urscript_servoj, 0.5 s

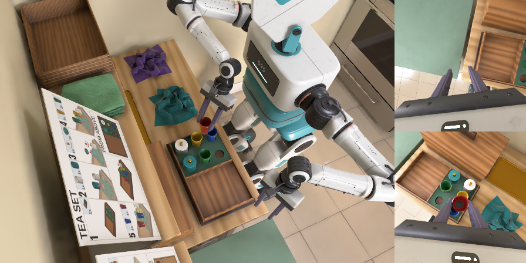R joints 114 15 -104 128 -102 70 -88, 363 21 165, 40 17 -90, 42 -91 1, 47. L joints 94 103 -84 139 -96 88 -125, 315 412 159, 24 9 -97, 34 -94 0, 50. Torso joints 288. Base. Camera 674 583 1230, -22 -44 -87, -92 40 3
servoj([1.9963, 0.2570, -1.8066, 2.2328, -1.7818, 1.2227, -1.5284]) # right
rq_move(162) # right
servoj([1.6422, 1.7992, -1.4740, 2.4199, -1.6707, 1.5434, -2.1760]) # left
rq_move(155) # left
set_torso([0.288])
set_base([0.000, 0.000, 0.0000])

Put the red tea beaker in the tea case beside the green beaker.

servoj([1.9589, -0.0116, -1.7600, 2.0745, -1.7799, 1.2419, -1.4643]) # right
rq_move(178) # right
set_base([0.000, 0.000, 0.0001])
